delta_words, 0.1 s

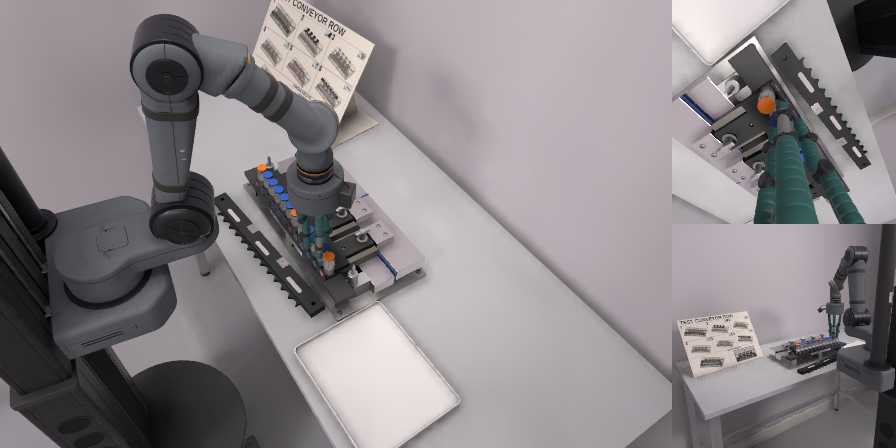R -26 804 649, 1 100 0, -75 1 -66, 26. Base. Camera 1746, 1 75 66, 100 -1 0

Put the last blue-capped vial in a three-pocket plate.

R down 1 tipaway 0 close 3 B500500500
